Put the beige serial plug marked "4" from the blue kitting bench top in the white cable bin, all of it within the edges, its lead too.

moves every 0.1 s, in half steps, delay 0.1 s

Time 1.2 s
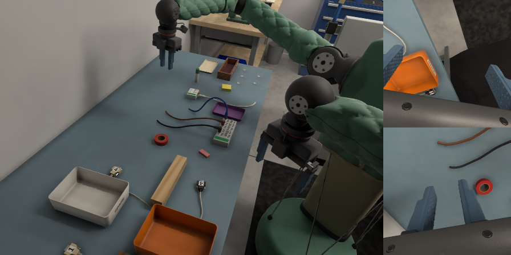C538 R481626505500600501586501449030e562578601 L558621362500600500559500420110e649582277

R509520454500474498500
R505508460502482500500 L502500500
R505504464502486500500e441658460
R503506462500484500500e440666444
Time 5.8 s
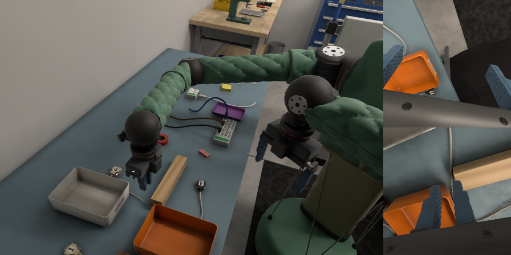C538 R474665382500600500545500589016e506626503 L558621362500600500559500419110e648582277

R498576516500514500500
R500568508500508502500
R502562502
R502550500
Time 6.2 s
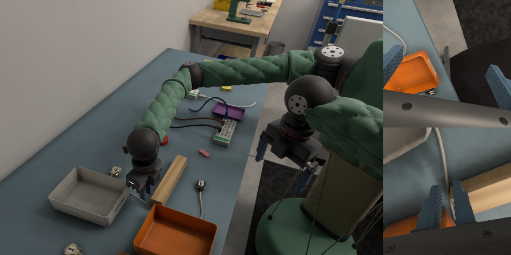C538 R474680384500600500551500586016e507632505 L558621362500600500559500419110e649582277

R502536500
R504530500
R502526500
R500516494500496500500
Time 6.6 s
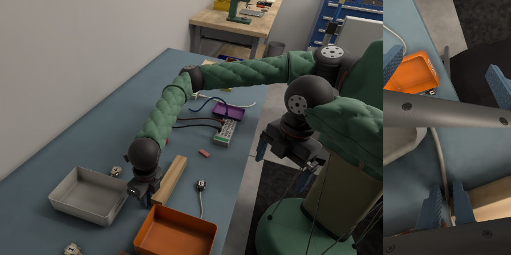C538 R474687384500600500551500586016e508635505 L558621362500600500559500419110e648582277

R496506486500492500500
R493502476500486500500
R493502472500480500500
R499502472500478500500
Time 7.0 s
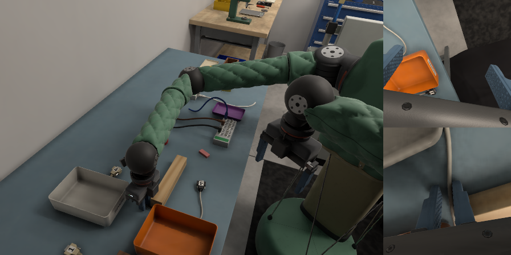C538 R472687380500600500543500590016e508635501 L558621362500600500559500419110e648582277

R507502474500480500500
R519502479500488500500
R528502485e500498488 L504500500
R532502491
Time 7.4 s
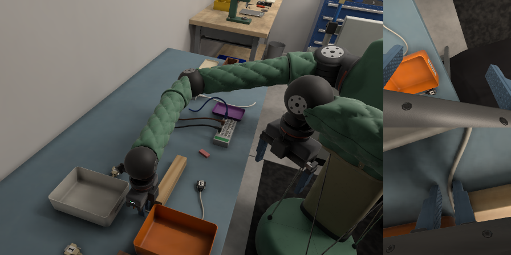C538 R474687376500600500535500594016e507634498 L558621362500600500559500419110e648582277

R528502493
R524502495
R516502496500498500500
R510502498
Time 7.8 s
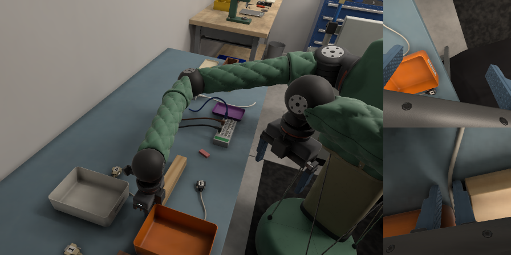C538 R478687375500600500534500594016e507634498 L558621362500600500559500419110e648582277

hold
hold
R504502500500500500484
hold
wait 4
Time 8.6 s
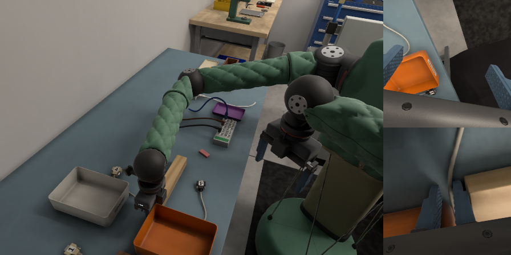C538 R479687375500600500534500594008e507634498 L558621362500600500559500419110e648582277

hold
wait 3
R502478500
R504454502
R506424508500496500500
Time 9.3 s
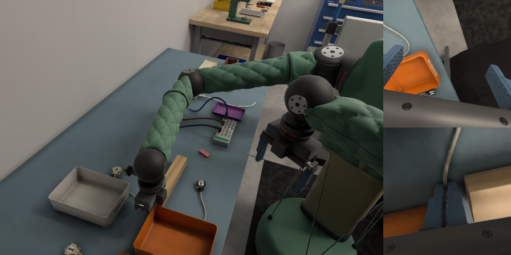C538 R479685375500600500534500594004e507633498 L558621362500600500559500419110e648582277

R510412518500494500500
R513398524500492500500
R515402528500490500500e492454516
R515402528500490500500
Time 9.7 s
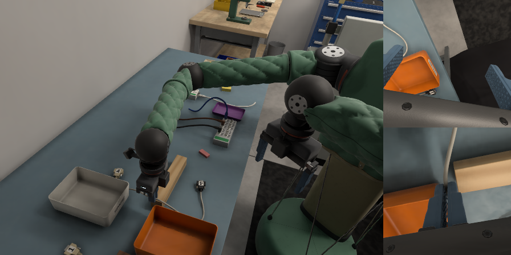C538 R481666379500600500530500595004e506625502 L558621362500600500559500419110e648582277

R515402528500490500500
R515400528500490498500
R515398528502488498500
R515400528502488500500e496440512
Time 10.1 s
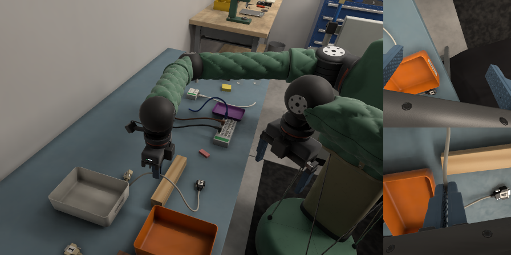C538 R483646384500600499523501597004e505617506 L558621362500600500559500419110e648582277

R515400528500490500500e496418516
R515404526500492500500e499410520 Le498504500
R513414522500492500500e500428512 Le498506500
R508426514e502442506
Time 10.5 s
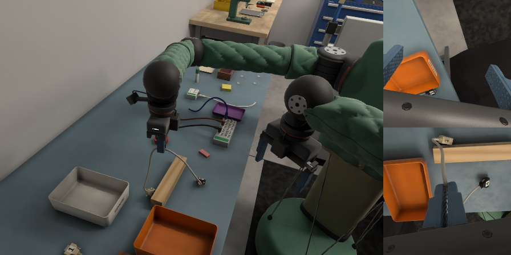C538 R486626390500600500515500599004e505600511 L558621362500600500559500419110e648582277

R506436508500498500500e504440502
R504438502e504444496
R504434500e504446490
R500434498e506440490
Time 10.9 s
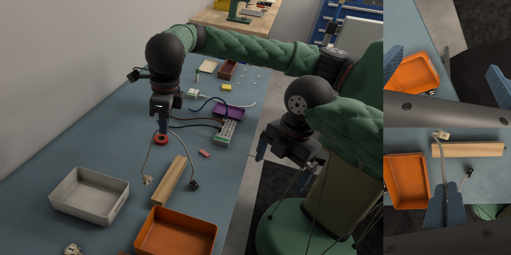C538 R486613391500600500514500599004e506589512 L558621362500600500559500419110e648583277

R494436498500502500500e504452484
R482438498500506500500e503460480
R472438495500510500500e507444480
R462432495500514500500e509442474
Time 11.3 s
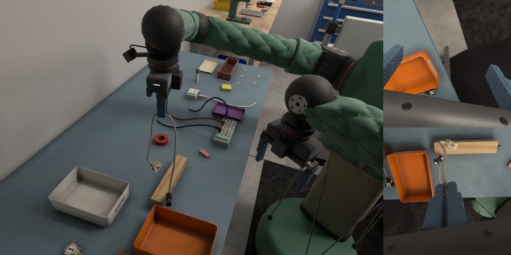C538 R483600391500600500517500599004e507578510 L558621362500600500559500419110e648583277

R456428491500516502500e511438468
R442438492500520502500e511442464
R432448490500522502500e509452458
R420472488500526500500e503478450
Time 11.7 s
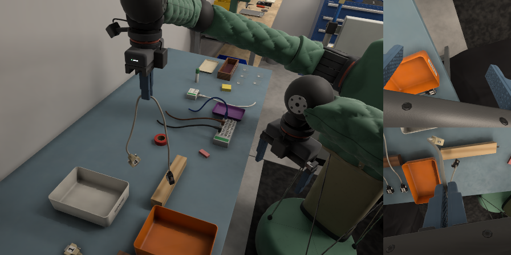C538 R472586389500600500529500596004e509566504 L558621362500600500559500419110e648582277

R412490486500530502500e498492442
R408502484500530502500e498498438
R410502484500530502500e500498432
R418502486500528502500
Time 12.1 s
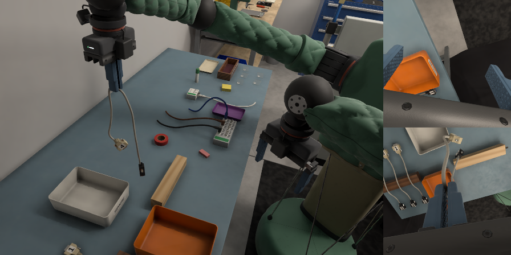C538 R454584387501600500547500588004e509564493 L558621362500600500559500419110e648582277

R426500488500526502500
R440500490500520502500
R450502491500518502500
R460502493500514502500
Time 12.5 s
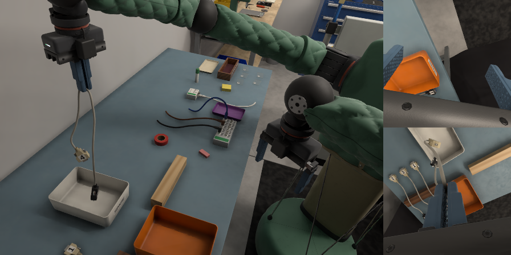C538 R439584385501600500561500579004e510564482 L558621362500600500559500419110e648582277

R468502495500512502500
R480502497
R490502498500504502500
R498500498
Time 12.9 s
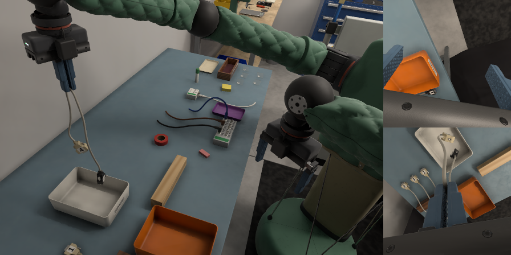C538 R432584384500600500567500574004e510564477 L558621362500600500559500419110e648582277

hold
hold
hold
hold
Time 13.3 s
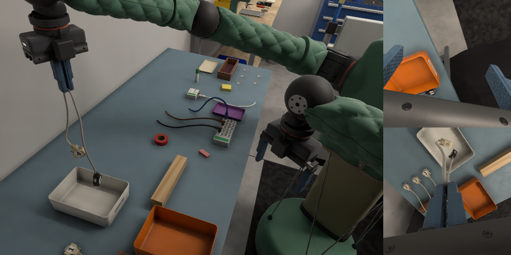C538 R432584384500600500567500574004e510564477 L558621362500600500559500419110e648582277

hold
R506498500
hold
hold
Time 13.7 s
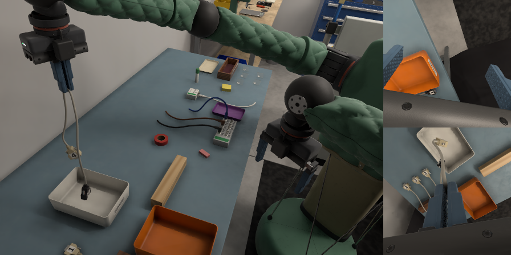C538 R432584384500600500567500574004e510564477 L558621362500600500559500419110e648582277

hold
hold
hold
hold
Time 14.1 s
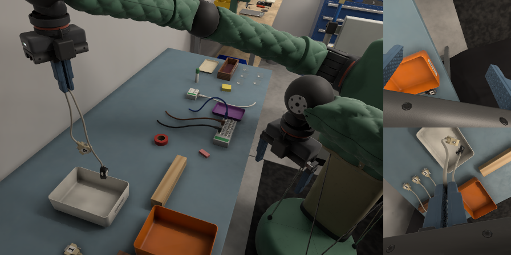C538 R432584384500600500567500574004e510564477 L558621362500600500559500419110e648582277

hold
hold
hold
hold
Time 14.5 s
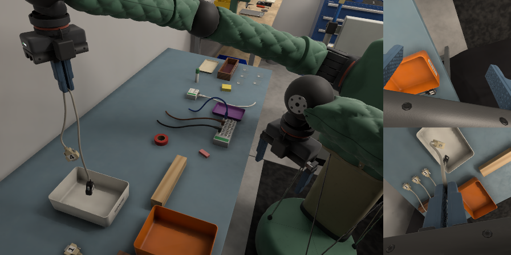C538 R432584384500600500567500574004e510564477 L558621362500600500559500419110e648582277

R508522498500506500500e498508492
R512546498500516500500e494520504
R514566498500528500500e490530512
R514568498500538500500e490534512
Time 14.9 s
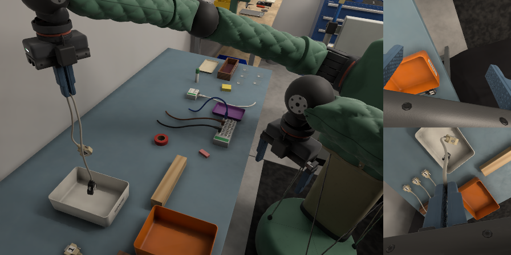C538 R433590383500600500573500569004e509567480 L558621362500600500559500419110e648583277

R514558498500554500500e492528508
R512546496500566500500e494524498
R510536498500572500500e496516496
R508536500500572500500e496516496
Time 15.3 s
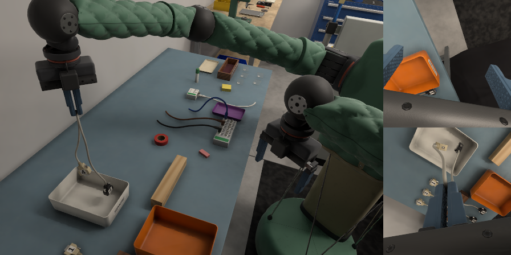C538 R435601383500600500594500535004e508571483 L558621362500600500559500419110e648582277

R502548502500574500500e496522498
R498560502500572500500e494528494
R494570502498568500500e492530494
R492572502498566500500
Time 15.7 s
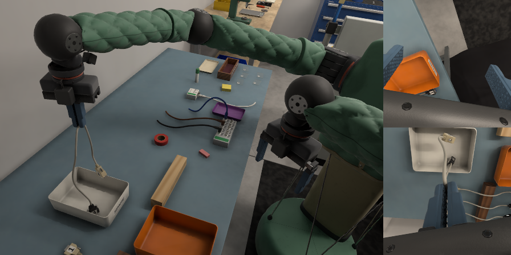C538 R434612383500600500599500484004e507575486 L558621362500600500559500419110e648582277

R492576502500568500500
R494578502500568500500
R498572502500570500500e496530494
R502568502500572500500e496524492
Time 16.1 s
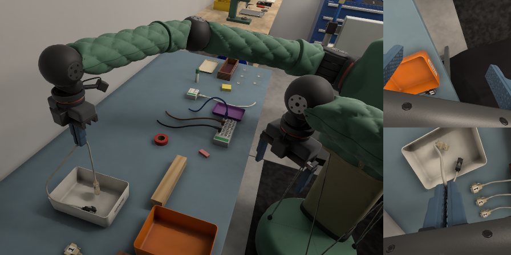C538 R432628384500600500580500440004e505582487 L558621362500600500559500419110e648582277

R504562500500572500500
R506566500500574500500
R506566500500574500500
R506564498500572502500e498528492
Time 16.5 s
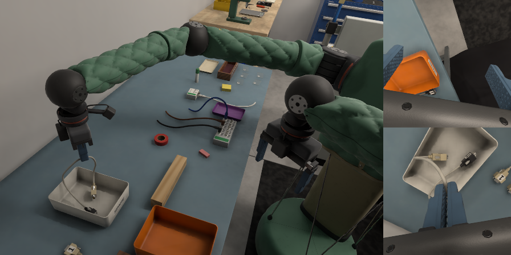C538 R432642384500600500538500408004e505588488 L558621362500600500559500419110e648582277

R506564498500572500500e498524486
R506562498500574500500e500522488
R506562500500574500500
R506564500500574502500
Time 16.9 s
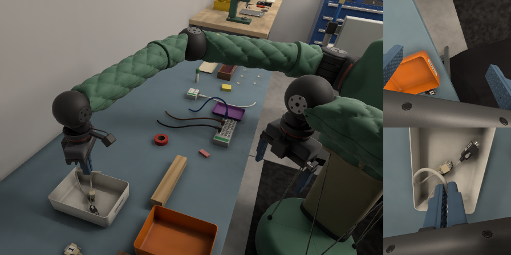C538 R433655383500600500487500401004e504592488 L558621362500600500559500419110e648582277

R504564500500572500500
R504562500500572500500e500526484
R506556500500572500500
R504548498500572502500
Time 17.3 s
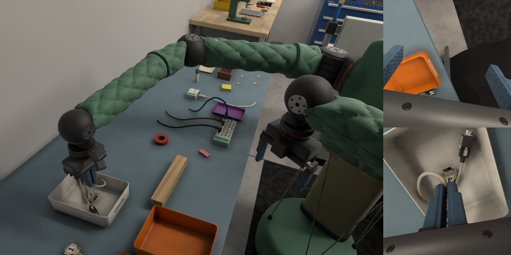C538 R433668383501600500440501420004e504597487 L558621362500600500559500419110e648582277

R504536498500572502500
R504530500500574502500e500514484
R504522502500574500500e500510484
R502518500498572500500e500508484
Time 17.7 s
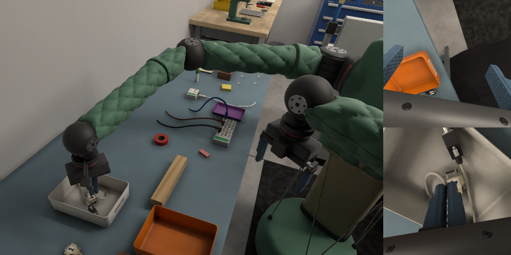C538 R434676383500600500408500461004e504599486 L558621362500600500559500419110e648582277

R502520500498572500500
R502518500500568500500
R504514502500554500500
R504510500500538502500
